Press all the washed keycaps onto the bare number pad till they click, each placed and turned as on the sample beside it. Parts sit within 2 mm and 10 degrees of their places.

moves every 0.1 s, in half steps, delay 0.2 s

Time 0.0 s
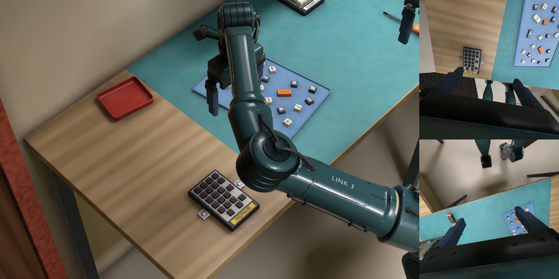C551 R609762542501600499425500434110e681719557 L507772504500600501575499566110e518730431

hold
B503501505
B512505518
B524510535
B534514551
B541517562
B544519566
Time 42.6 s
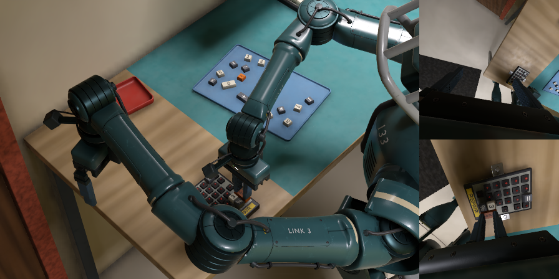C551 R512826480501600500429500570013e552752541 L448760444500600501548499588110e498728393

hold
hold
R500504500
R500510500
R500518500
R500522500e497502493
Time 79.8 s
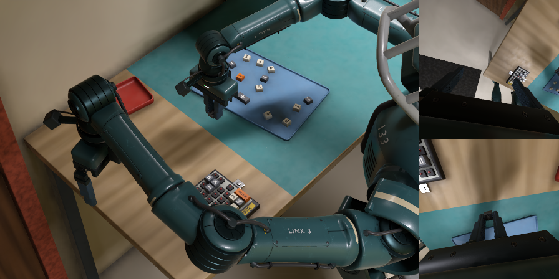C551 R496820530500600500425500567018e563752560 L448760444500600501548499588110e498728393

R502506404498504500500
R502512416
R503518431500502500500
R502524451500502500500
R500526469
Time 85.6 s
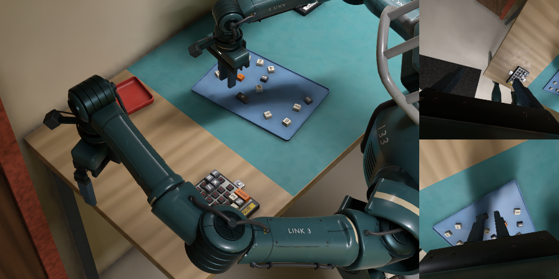C551 R505821565500600500440500580023e579753575 L448760444500600501548499588110e498728393

R511522582500506500500
R508522567
R506526546502502500500
R504526529502502500500
R503518515
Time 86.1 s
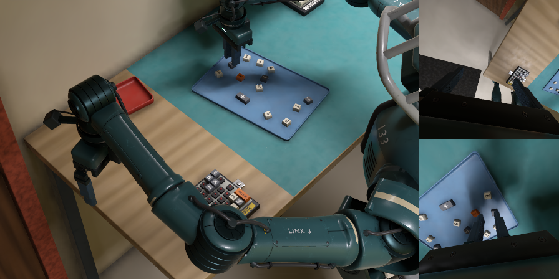C551 R508827586500600499444501583023e581757576 L448760444499600501548499588110e498728393

hold
hold
hold
R498514500
R498528500500502500500
R500528500
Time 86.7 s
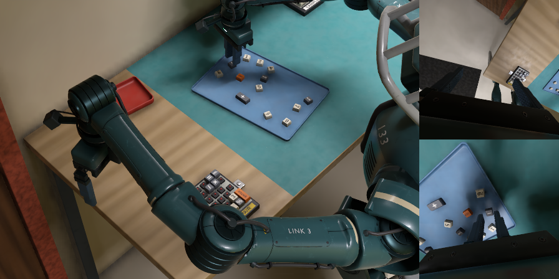C551 R508829588500600500444500583023e581759576 L448760444500600501548499588110e498728393

R500520500
R500510500
R500506500
hold
R500500500500500500489
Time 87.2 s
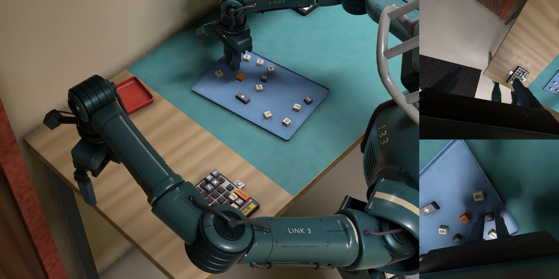C551 R508834588500600500445500583023e580762575 L448760444500600501548499588110e498728393

hold
hold
hold
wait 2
R500490500
R500478500e500482502
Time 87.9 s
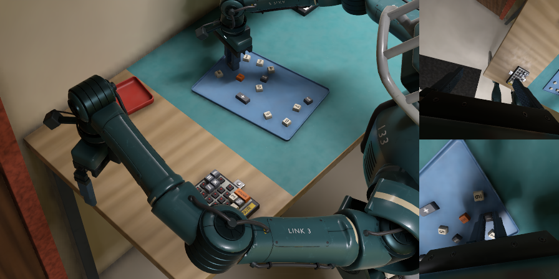C551 R508835588500600500445500583017e580762575 L448760444500600501548499588110e498728393

R500472492500504500500
R498472481500508500500
R497474465500514500500
R495474448500520500500
R494476433500528500500
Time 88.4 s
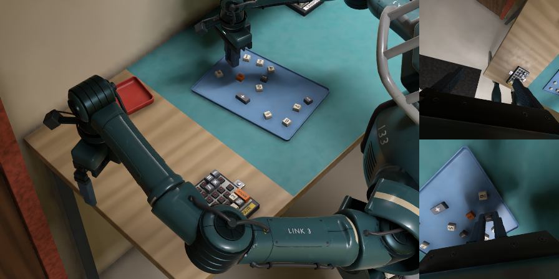C551 R508829585500600500448500586017e581758576 L448760444500600501548499588110e498728393

R491478418500534500500
R492482406500538500500
R491482398498540500500
R491484390498544500500
R488486383500548500500
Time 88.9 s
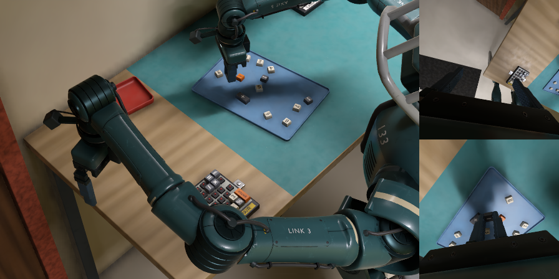C551 R506823564500600500476500597017e580753575 L448760444500600501548499588110e498728393

R489490381500548500500e457482464
R489492379498550500500
R489494381498550500500
R489498381498548500500
R490500385500546500500
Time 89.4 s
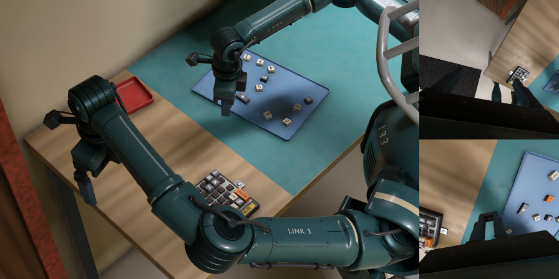C551 R504820532500600500520500598017e570749567 L448760444500600501548499588110e498728393

R492502394500544500500
R492506404500540500500
R492510412498536500500
R494514425498532500500
R494516441500526500500
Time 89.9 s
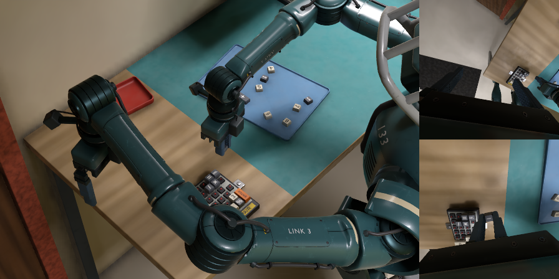C551 R501821501501600500559499581017e556749549 L448760444499600501548499588110e498728393

R497520458500516500500
R497522475500510502500
R499514487
R501504496
hold
